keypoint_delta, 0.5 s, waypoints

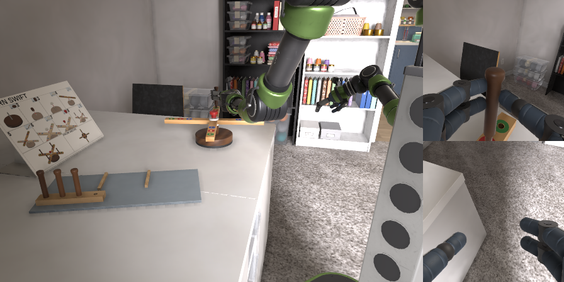R 499 365 1277, -17 71 69, 97 0 24, 59, tips 0 -39 145, 12 37 146, -12 37 146. L 23 321 1416, -49 8 87, 87 1 49, 11, tips 0 14 145, 12 -14 146, -12 -14 146. Base. Camera 511, 0 37 93, 100 1 0

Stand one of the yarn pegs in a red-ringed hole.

R500500500495500499504500501t500500500i500500500m500500500 L498516500490500495509501505t500492497i500508497m500508497 B500500500
